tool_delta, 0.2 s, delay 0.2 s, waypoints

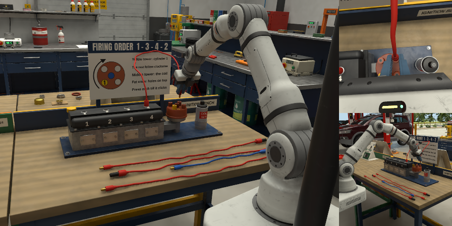R 67 355 1370, -22 83 51, 91 -1 42, 15. Base. Camera 559, 1 32 95, 100 -4 0

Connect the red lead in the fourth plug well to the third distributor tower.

R493499508499499500485 B501500500
